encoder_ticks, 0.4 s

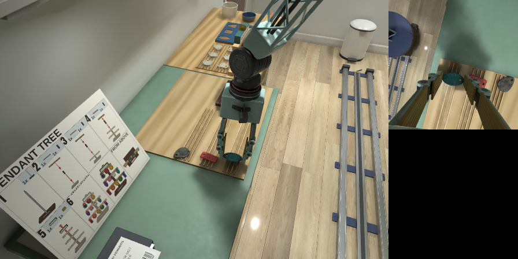R joints 2 41 112 11 28 58, 742 1 914, 0 9 -100, 94 33 3, 62. Torso joints 160. Base. Camera 479 644 1656, 40 -61 -68, -84 -55 0
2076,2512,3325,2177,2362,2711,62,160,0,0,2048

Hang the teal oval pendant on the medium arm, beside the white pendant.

2169,2459,3380,2431,2277,2391,57,160,0,0,2048
